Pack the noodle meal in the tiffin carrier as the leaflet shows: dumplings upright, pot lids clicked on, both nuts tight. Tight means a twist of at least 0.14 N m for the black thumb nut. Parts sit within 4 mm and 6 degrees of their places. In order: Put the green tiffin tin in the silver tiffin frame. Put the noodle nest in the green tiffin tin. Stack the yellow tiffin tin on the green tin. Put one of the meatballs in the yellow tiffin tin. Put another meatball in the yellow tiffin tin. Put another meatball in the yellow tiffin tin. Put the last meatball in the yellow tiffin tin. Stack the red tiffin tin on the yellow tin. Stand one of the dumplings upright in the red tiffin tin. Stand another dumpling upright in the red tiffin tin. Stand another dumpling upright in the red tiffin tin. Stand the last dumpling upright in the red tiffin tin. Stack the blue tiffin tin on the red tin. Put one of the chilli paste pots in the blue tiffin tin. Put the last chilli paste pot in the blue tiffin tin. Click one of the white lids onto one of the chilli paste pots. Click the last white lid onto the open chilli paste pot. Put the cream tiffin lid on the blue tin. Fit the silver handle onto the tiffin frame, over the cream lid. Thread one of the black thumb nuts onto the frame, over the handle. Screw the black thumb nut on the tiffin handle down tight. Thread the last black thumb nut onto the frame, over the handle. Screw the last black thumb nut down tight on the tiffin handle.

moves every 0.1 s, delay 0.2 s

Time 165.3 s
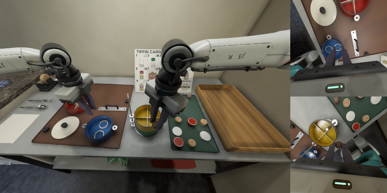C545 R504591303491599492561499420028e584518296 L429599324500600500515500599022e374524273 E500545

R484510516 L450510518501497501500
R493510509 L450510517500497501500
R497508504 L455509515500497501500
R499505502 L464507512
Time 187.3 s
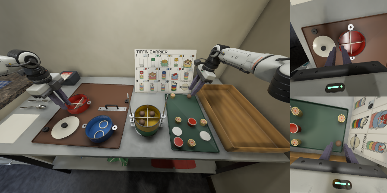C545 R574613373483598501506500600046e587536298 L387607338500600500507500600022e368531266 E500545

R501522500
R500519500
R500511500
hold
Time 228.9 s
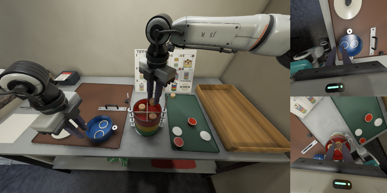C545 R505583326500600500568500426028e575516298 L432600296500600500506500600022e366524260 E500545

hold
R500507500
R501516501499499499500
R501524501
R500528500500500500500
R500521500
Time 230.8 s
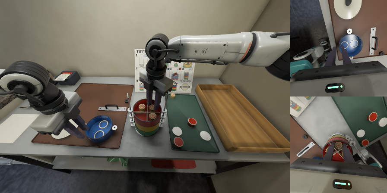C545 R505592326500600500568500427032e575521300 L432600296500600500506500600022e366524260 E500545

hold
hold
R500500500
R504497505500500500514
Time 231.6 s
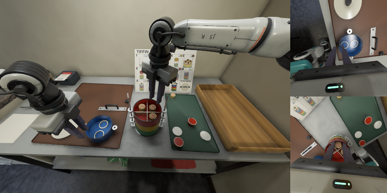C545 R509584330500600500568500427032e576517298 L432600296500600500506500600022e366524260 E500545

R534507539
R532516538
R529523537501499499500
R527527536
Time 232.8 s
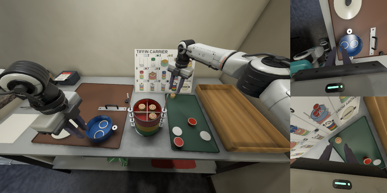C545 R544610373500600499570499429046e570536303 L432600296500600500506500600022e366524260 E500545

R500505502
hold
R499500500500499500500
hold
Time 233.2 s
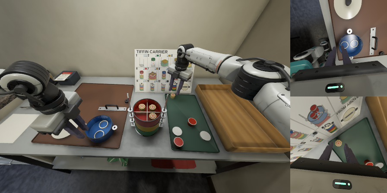C545 R545614374500600500570500429046e568539303 L432600296500600500506500600022e366524260 E500545

hold
hold
R500508500
R500517500
R499519500
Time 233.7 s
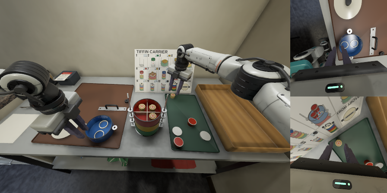C545 R545614374500600500571499429046e568539303 L432600296500600500506500600022e366524260 E500545

R499515500
R500509500
R501503500
hold
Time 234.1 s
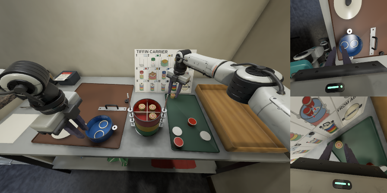C545 R545621374500600499571499429046e567543304 L432600296500600500506500600022e366524260 E500545

hold
R500500501500501500485
hold
hold
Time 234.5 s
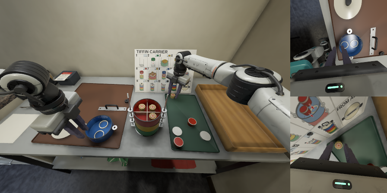C545 R545622374500600500571499429046e567543304 L432600296500600500506500600022e366524260 E500545

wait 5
R500500500500500500497
R500500500500500500497
hold
hold
hold
hold
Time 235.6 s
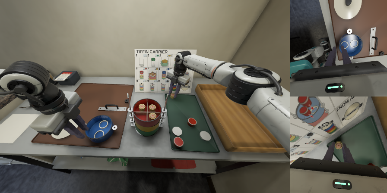C545 R545622374500600500570499429029e566544304 L432600296500600500506500600022e366524260 E500545

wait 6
R500497500
R500493500
R500485500
R499477498
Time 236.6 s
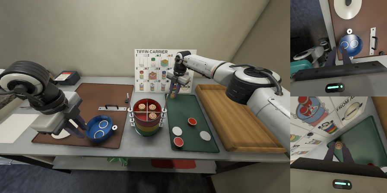C545 R545621374500600499570499429029e566543304 L432600296500600500506500600022e366524260 E500545

R492467489
R484461479
R479462470e524472492
R475465465500501500500
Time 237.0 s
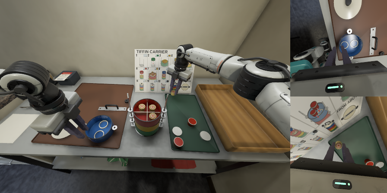C545 R543611372500600500570500429029e571537303 L432600296500600500506500600022e366524260 E500545

R473468464
R472468464
R472469463
R470471462499501501500
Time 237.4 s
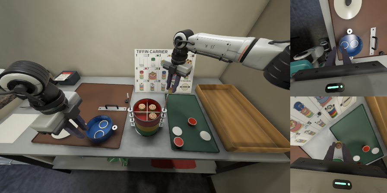C545 R532595358501600501570500428029e580526300 L432600296500600500506500600022e366524260 E500545

R468476461
R466481461
R463487461e486486500
R461493461499501500500e480487502
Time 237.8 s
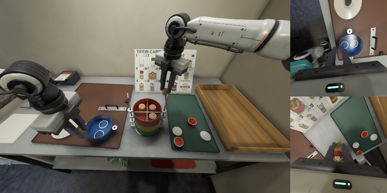C545 R519583342500600501569501427029e580518297 L432600296500600500506500600022e366524260 E500545

R461497461
R461500463
R468504470
R477507478
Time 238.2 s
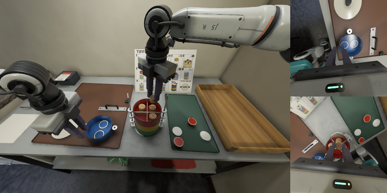C545 R502579324501600501568500427029e573513298 L432600296500600500506500600022e366524260 E500545

R487509487
R495509494
R499506499
R499503500
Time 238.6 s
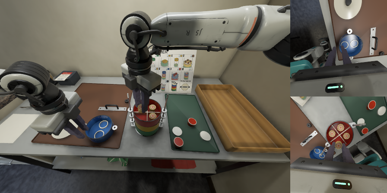C545 R492582314501600501568500427029e565512299 L432600296500600500506500600022e366524260 E500545

hold
hold
hold
R500507501
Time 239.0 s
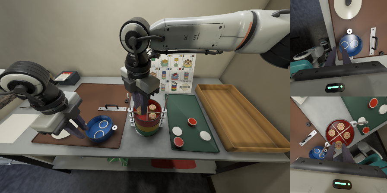C545 R491584313500600500568500427029e565513300 L432600296500600500506500600022e366524260 E500545

R500515501
R500523500
R500528499
R500520500
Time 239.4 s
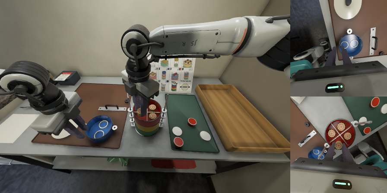C545 R491588314500600500568500427029e565515300 L432600296500600500506500600022e366524260 E500545

R501510500500501500500
R500503500
hold
hold
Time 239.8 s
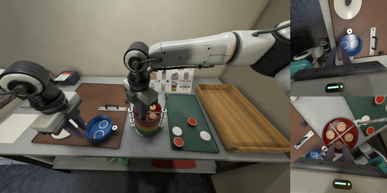C545 R491596313500600500568500426029e565519301 L432600296500600500506500600022e366524260 E500545

hold
R500500500500500500504
hold
hold
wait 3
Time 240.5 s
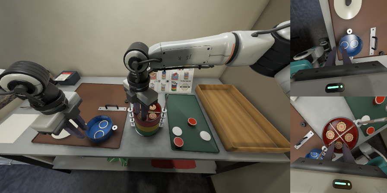C545 R491596314500600500568500426033e565519301 L432600296500600500506500600022e366524260 E500545

R500490500
R500473500e501484495
R500471500
R500486500
R500497500
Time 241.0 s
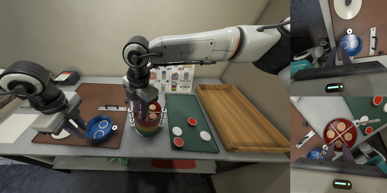C545 R491590314500600500568500426033e565516300 L432600296500600500506500600022e366524260 E500545

R500500500
hold
R506499498500499500527 L504506500
R517496495 L511518500
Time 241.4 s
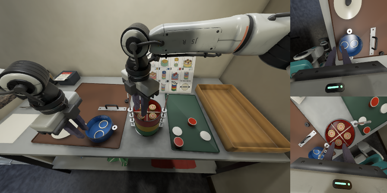C545 R491586314500600500568500426033e565514300 L432600296500600500506500600022e366524260 E500545

R530492492 L512520499
R541490488 L508513499
R546492485 L504506500
R548498485499499500500 L502502500
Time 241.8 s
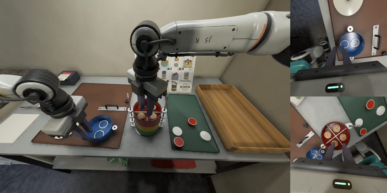C545 R498584311500600500568500427033e572513298 L435605296500600500506500600022e369525264 E500545

R548506486e545505479
R547514486499499499500e542508478
R544520486e539514478
R542526486e538518476
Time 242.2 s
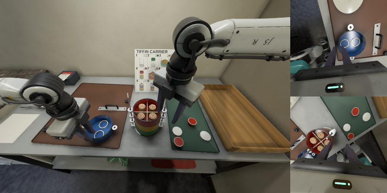C545 R519583305499600500569501427060e594514290 L437607296500600500506500600022e369526266 E500545

R541529487500499499500e535519474
R540529487e533520471
R536525488e528518471
R529520491e520514476
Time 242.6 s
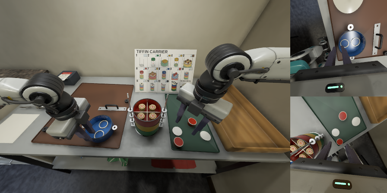C545 R539594299500600500570500428060e611522278 L437607296501600500506500600022e369526266 E500545

R520514494
R513510496
R508506498
R504502499
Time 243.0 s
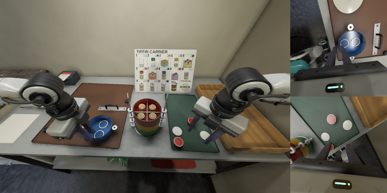C545 R551604294500600500570500429060e621528267 L437607296500600500506500600022e369526266 E500545

hold
R500500500
R500500500500499500500
hold
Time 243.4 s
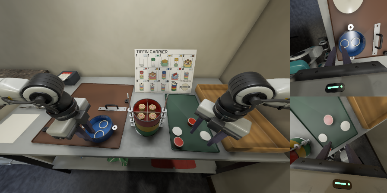C545 R554605294500600500570500429060e623530265 L437607296500600500506500600022e369526266 E500545

hold
L500508500
L501516500
L501522500
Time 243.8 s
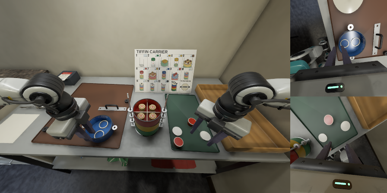C545 R554605294500600500571500429060e623530265 L437607296500600500506500600022e369526266 E500545

L500525500
L500522500
L500516500
L500508500
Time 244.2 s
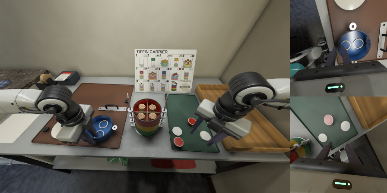C545 R554605294500600500571500429060e623530265 L437618296500600500506500600022e370529268 E500545

hold
L500500500
hold
L500500500500500500478
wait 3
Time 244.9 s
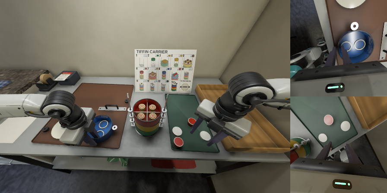C545 R554605294500600500571500429060e623530265 L437621296500600500506500600022e370531269 E500545

hold
hold
L500498500
L500487500e499492497
L500474501e499487495
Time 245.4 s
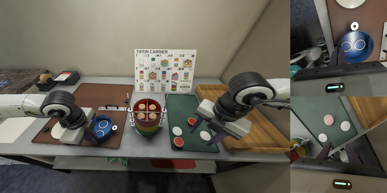C545 R554605294500600500571500429060e623530265 L437621296500600500506500600005e370531269 E500545

L503461503e499484495
L507454508e504481500
L516457517e514479513
L525464526e524479525
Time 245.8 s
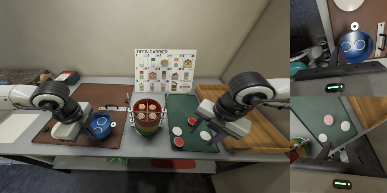C545 R554605294500600500571500429060e623530265 L437610297501600500506500600005e370526267 E500545

L530470532e529480529
L532473534501499500500e531483528
L532475534e532485525
L532476534e534486523
